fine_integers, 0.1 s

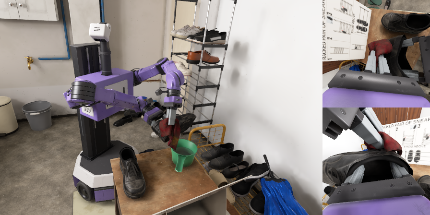R 546 -87 766, 96 -11 -27, -13 -99 -6, 74. L 577 -114 814, 21 -43 -88, -78 47 -41, 10. Base. Camera 951 -834 1277, -46 77 -43, 84 54 6
54609,-8712,76639,24649,-2246,18832,7380,57692,-11407,81364,14195,-26757,7626,1043,0,0,0

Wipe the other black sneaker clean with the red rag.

54575,-8818,76700,24742,-2418,18917,9400,58750,-3423,82298,14189,-26772,7460,617,19,-8,-3
